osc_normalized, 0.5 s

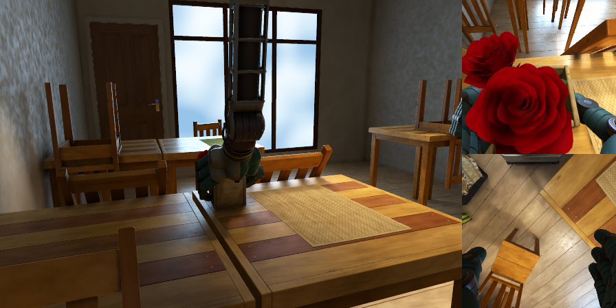R 751 59 1051, 0 0 -100, 0 100 0, 202, tips 0 -119 232, 37 116 235, 0 116 235, -37 116 235. L 554 817 858, 60 48 -64, 63 -78 0, 107, tips 0 71 232, 37 -63 235, 0 -64 234, -37 -62 235. Camera -341 334 1157, 87 45 -19, 46 -89 -2

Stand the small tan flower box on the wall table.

[0.000, -0.001, 0.000, 0.000, 0.000, 0.000, -1.00, 0.000, 0.000, 0.000, 0.000, 0.000, 0.000, 0.000, 0.000, 0.000, 0.000, 0.000, 0.000, 0.003, 0.003, 0.108, 0.000, 0.000, 0.000, 0.13, 0.000, -0.118, -0.013, 0.000, 0.070, -0.009, 0.000, 0.081, -0.008, 0.000, 0.053, -0.006]
